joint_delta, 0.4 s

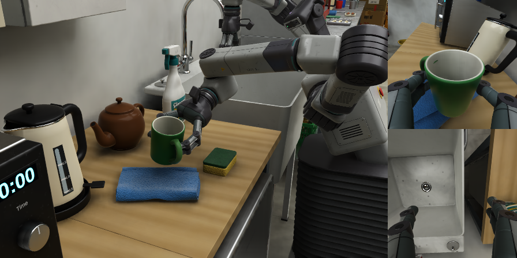R joints 157 14 -82 94 129 -103 -4, 544 42 191, 0 0 -100, 0 100 0, 126, tips 0 -75 146, 12 74 147, -12 74 147. L joints 55 134 -21 128 -119 83 25, 497 631 110, 26 88 -40, 96 -18 22, 68, tips 0 45 145, 12 -40 146, -12 -42 146. Torso joints 24. Camera 96 1353 501, 38 -83 -40, -91 -41 0

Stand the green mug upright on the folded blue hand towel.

R499501500501500501500500 L553514399520396391377485t500464491i500531493m500531493
